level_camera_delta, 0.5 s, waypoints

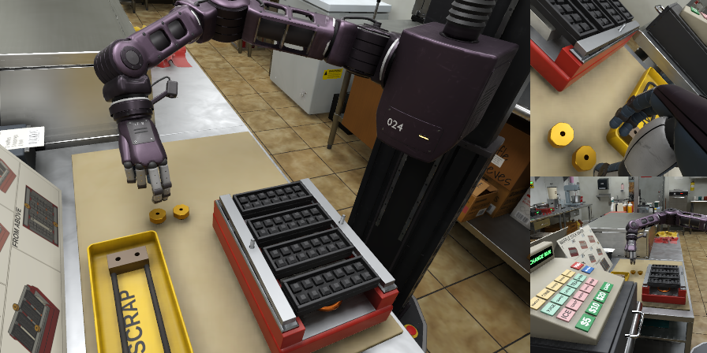R -143 396 474, 0 100 -1, 50 0 -87, 38, tips 12 14 104, 20 64 105, 5 65 106, -8 34 55, -18 33 50. Base. Camera 484, 7 60 80, 99 -11 0

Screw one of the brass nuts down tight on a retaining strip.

R500547499501500500501t500499500m500500500r500500500l500500499 B500500500
